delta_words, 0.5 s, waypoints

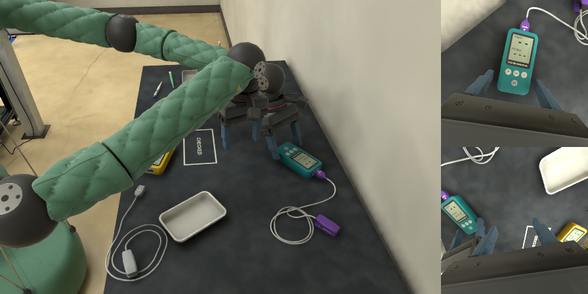R 54 539 675, 0 100 0, -91 0 -42, 73. L 196 641 763, 30 88 -36, -76 0 -65, 86. Camera 1520, 0 64 77, 100 0 0

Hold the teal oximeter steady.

R right 0 L left 1 down 9 tipaway 0 close 40
